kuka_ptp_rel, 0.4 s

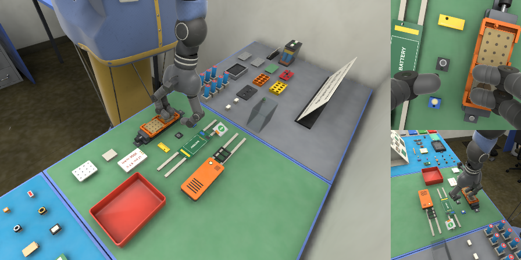R joints 122 24 -122 135 -70 9 -6, 543 -139 855, 5 -20 -98, -95 -32 1, 35, tips 0 -29 159, 15 28 160, -15 28 160. Torso joints 559. Camera 908 -417 1325, -47 47 -75, 64 76 8

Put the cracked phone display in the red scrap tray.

PTP_REL {A1 -1.06, A2 0.05, A3 0.38, A4 4.51, A5 -0.15, A6 -1.98, A7 3.73}
